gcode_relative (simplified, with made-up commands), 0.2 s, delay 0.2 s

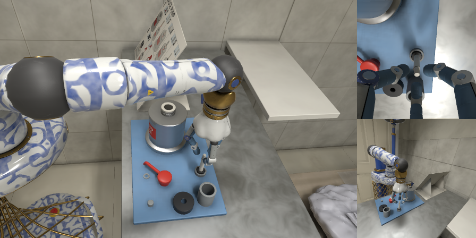R 523 -311 102, 0 -1 -100, 61 -79 1, 25, tips 0 -21 146, 17 10 146, -18 10 146. Base. Camera 202 -632 644, 41 59 -69, 86 -49 9

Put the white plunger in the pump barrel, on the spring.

G91 G1 X0.1 Y-0.2 Z-10.0 A0.0 B0.0 C0.0 S23.0
M100 (middle) -0.2 -0.2 1.0
